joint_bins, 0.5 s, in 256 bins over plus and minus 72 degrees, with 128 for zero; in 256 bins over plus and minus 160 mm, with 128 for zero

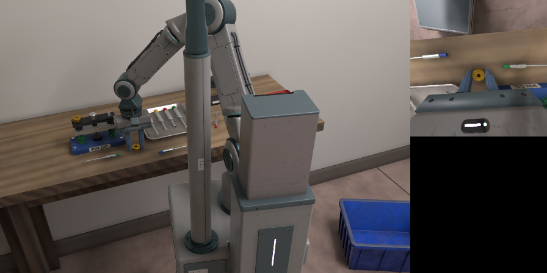R joints -11 26 45 121 -27 44 60, 336 311 16, 0 -1 -100, -22 98 0, 29. Torso joints 350. Base. Camera -821 242 808, 82 -12 -56, -15 -99 -1

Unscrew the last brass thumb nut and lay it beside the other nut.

129 127 129 127 129 129 127 102 128 128 128 128
